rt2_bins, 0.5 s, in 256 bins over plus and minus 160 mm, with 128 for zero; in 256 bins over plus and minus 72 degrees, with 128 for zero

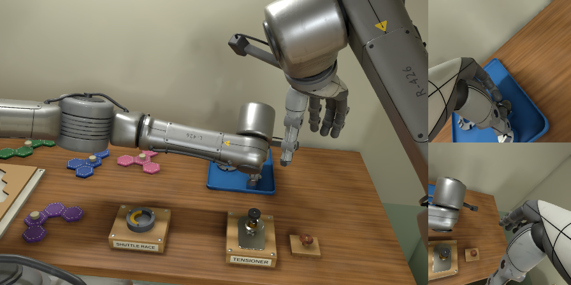R 591 -235 302, 0 0 -100, 100 0 0, 104, tips 9 -10 133, 25 112 135, 7 113 135, -11 113 131. L 805 -43 17, 0 0 -100, -88 -48 0, 4, tips 17 -36 122, 19 -65 124, 7 -47 80, -11 -43 72. Camera 69 -454 639, 67 50 -54, 64 -77 7

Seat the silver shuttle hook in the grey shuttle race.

0 128 128 128 128 128 128 0 128 128 128 128 128 128 128 128 128 128 128 128 128 128 128 128 128 128 255 129 121 128 129 134 129 128 128 128 128 128 128
